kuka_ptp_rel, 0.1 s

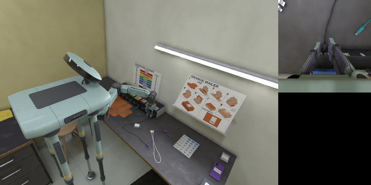R joints -37 94 88 103 -94 -91 -68, 713 -130 820, 1 0 -100, -3 100 0, 22. Torso joints 612. Base. Camera -204 -777 1808, 63 56 -55, 70 -71 8

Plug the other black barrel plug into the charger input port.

PTP_REL {A1 0.12, A2 0.19, A3 -0.57, A4 0.88, A5 -0.23, A6 -0.29, A7 0.85}
